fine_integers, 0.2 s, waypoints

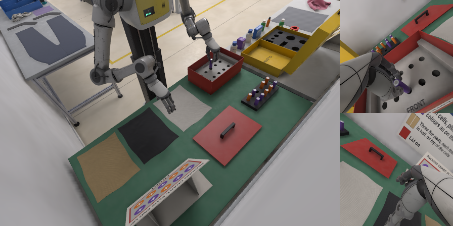R 489 -273 1004, 0 0 -100, 100 1 0, 104, tips 9 -10 133, 25 112 135, 7 113 135, -11 113 131. L 371 235 940, 0 0 -100, -100 -1 0, 13, tips 16 -35 134, 26 -64 136, 6 -63 135, -11 -46 60. Base. Camera 1033 -599 1727, -52 33 -79, 65 76 -11
48935,-27302,100375,-22081,-22311,27,10370,876,-997,13307,2488,11226,13492,651,11269,13534,-1137,11309,13134,37105,23505,94012,22279,-22116,-28,1268,1593,-3467,13422,2554,-6432,13552,644,-6277,13538,-1095,-4632,6034,0,0,0

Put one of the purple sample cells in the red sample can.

48923,-27318,100383,-22087,-22317,36,10370,877,-993,13309,2491,11221,13493,655,11266,13535,-1140,11305,13136,37121,23491,94052,22286,-22119,-26,18,1493,-4967,12922,2404,-5614,13271,614,-5652,13317,-1091,-4549,6103,2,5,2
